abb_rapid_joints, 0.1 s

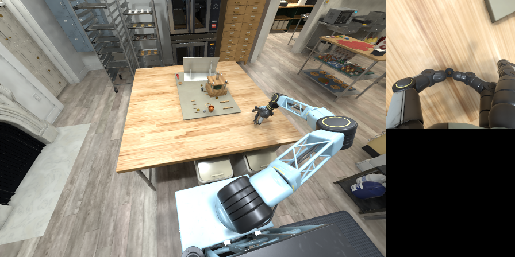R joints 77 79 62 71 -54 61 12, 673 -545 929, 17 21 -96, 85 -52 4, 12, tips 0 -21 158, 30 110 168, 0 14 161, -30 109 168. Torso joints 645. Base. Camera 15 186 1791, 62 -14 -77, -22 -98 0
MoveAbsJ [76.8,79.5,62.1,71.4,-53.8,61.3,11.9], vmax, fine, tool0;
g_MoveTo 12.4;
Set_thumb [0.0,-21.3,158.1];
Set_index [30.3,110.0,168.2];
Set_middle [0.0,14.4,161.1];
Set_ring [-30.3,109.4,167.8];
Set_torso [644.7];
Set_base [0.0,0.0,0.0];

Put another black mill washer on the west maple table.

MoveAbsJ [76.7,79.8,61.6,71.4,-54.2,60.4,12.0], vmax, fine, tool0;
g_MoveTo 0.0;
Set_thumb [0.0,-17.7,156.3];
Set_index [30.3,109.1,168.4];
Set_middle [0.0,10.3,159.0];
Set_ring [-30.3,110.2,167.8];
Set_base [0.1,0.0,0.0];
